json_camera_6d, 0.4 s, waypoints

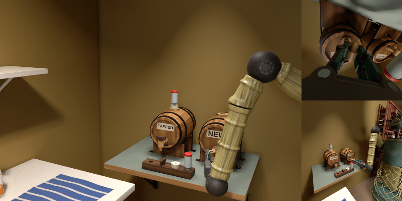R 282 256 1368, 11 -32 94, -99 -3 11, 27. Camera 613, 1 -98 -20
{"arm": {"position": [0.282, 0.256, 1.368], "rotation": [0.002, 0.947, 0.321, -0.994, -0.034, 0.107], "gripper": 0.027}}

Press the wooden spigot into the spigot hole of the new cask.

{"arm": {"position": [0.287, 0.254, 1.378], "rotation": [0.008, 0.945, 0.328, -0.995, -0.026, 0.099], "gripper": 0.000}}
